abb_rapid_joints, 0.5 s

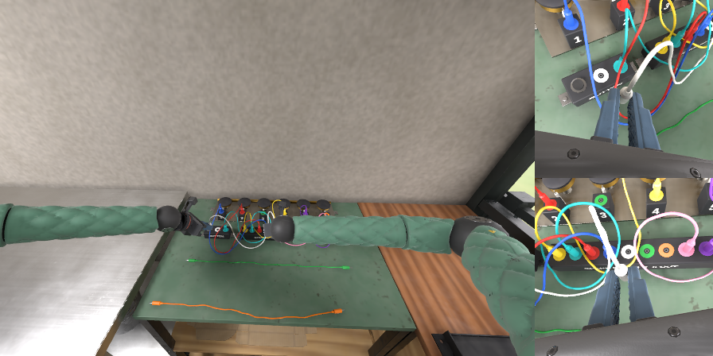R joints 65 35 -94 116 21 -74 82, 723 -9 147, 65 11 -75, 18 -98 2, 11. L joints 82 64 -114 115 45 -27 37, 727 278 144, 51 -41 -75, -63 -78 -1, 11. Torso joints 883. Base. Camera 151 7 814, 81 3 -58, 3 -100 0
T_ROB_R: MoveAbsJ [65.1,34.7,-94.5,115.8,21.4,-74.0,81.8], vmax, fine, tool0;
T_ROB_R: g_MoveTo 10.9;
T_ROB_L: MoveAbsJ [81.9,63.5,-113.5,115.3,44.9,-27.1,37.4], vmax, fine, tool0;
T_ROB_L: g_MoveTo 10.9;
Set_torso [882.7];
Set_base [0.0,0.0,0.0];

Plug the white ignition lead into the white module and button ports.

T_ROB_R: MoveAbsJ [63.6,31.7,-94.5,105.6,19.5,-67.0,81.1], vmax, fine, tool0;
T_ROB_R: g_MoveTo 0.0;
T_ROB_L: MoveAbsJ [79.0,57.9,-112.9,105.1,46.2,-21.7,36.6], vmax, fine, tool0;
T_ROB_L: g_MoveTo 0.0;
Set_torso [881.6];
Set_base [-0.1,0.0,0.0];
